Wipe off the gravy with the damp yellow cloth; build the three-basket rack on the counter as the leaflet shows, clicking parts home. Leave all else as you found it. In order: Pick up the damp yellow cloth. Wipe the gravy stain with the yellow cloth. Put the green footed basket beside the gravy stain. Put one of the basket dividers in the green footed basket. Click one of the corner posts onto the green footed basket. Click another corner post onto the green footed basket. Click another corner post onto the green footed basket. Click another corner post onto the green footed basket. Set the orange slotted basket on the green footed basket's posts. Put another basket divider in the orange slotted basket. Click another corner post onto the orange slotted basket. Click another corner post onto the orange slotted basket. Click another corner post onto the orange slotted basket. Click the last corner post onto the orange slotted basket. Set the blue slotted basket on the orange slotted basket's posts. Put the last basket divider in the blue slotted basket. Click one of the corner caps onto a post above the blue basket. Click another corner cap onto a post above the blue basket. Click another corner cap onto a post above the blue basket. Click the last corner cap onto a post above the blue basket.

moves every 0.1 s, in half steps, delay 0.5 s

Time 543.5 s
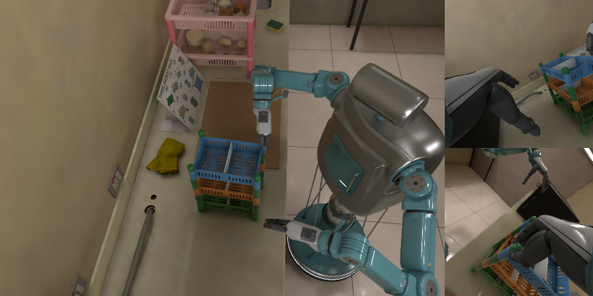C555 R525766439498600497491497400015t514530623i520560624m504560624e530762521 L533757349466584541589543485096t516513623i521396625m504393625e623773307

Rt500495500i500507500m500507500
Rt501491500i501511500m501511500
Rt501494500i501509500
Rt501498501i501504501m500504501
hold
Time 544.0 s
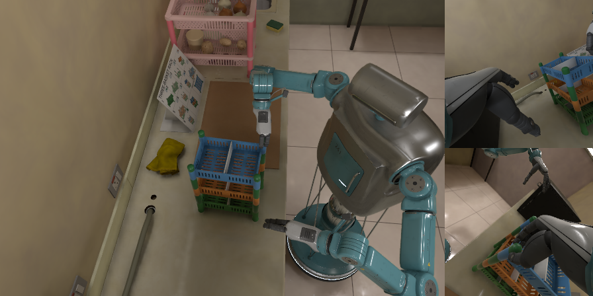C555 R525766439499600499491499400020t514527624i520562625m504562625e530761520 L533757349466584541589543485096t516513623i521396625m504393625e623773306

hold
hold
hold
hold
hold
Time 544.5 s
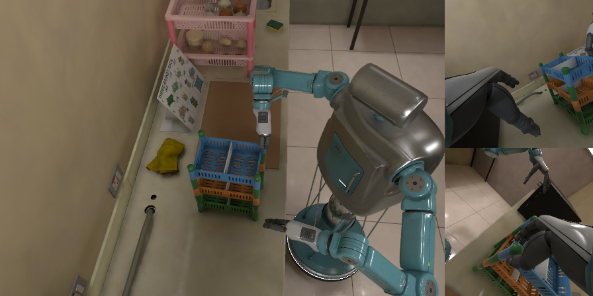C555 R525766439499600499491499400038t515520624i520573625m504573625e530761520 L533757349466584541589543485096t516513623i521396625m504393625e623773306

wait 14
R500482500t500497500i500503500m500503500
R500462502t500492500i500508500m500508500
R503448510t500489500i500511500m500511500
R509448521
R516460544
R522476566
R526484577
R528488579
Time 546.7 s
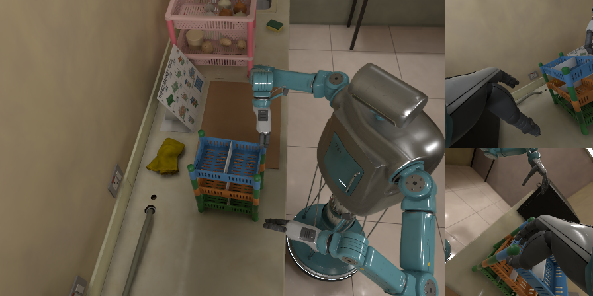C555 R525763439499600499491499400043t515518625i521576626m504576626e529759519 L533757349466584541589543485096t516513623i521396625m504393625e623773307

R528492577
R525492573
R521492558
R515494540
R506498519
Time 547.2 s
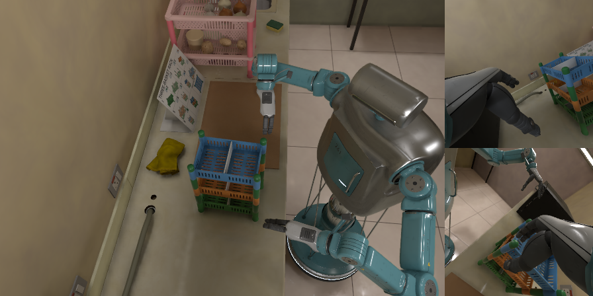C555 R529753452499600499491499400060t515509625i521584626m504584626e533755528 L533757349466584541589543485096t516513623i521396625m504393625e623773307

R501500506
hold
hold
hold
hold
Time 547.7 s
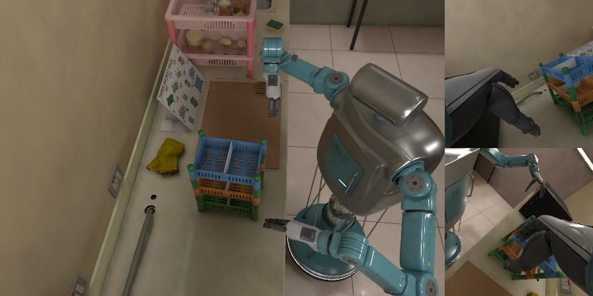C555 R535751469499600499491499400060t515509625i521584626m504584626e544754542 L533757349466584541589543485096t516513623i521396625m504393625e623773307

hold
hold
hold
hold
hold
